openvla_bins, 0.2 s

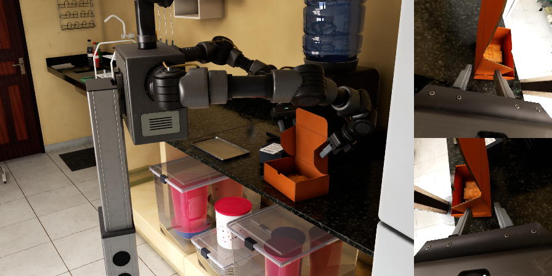R 442 52 1543, -32 53 79, 85 -20 48, 50. L 347 -17 1751, 21 91 -37, -96 12 -24, 50. Camera 749, -3 -94 -33

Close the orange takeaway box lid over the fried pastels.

125 123 144 128 128 128 116 138 132 115 128 128 128 116
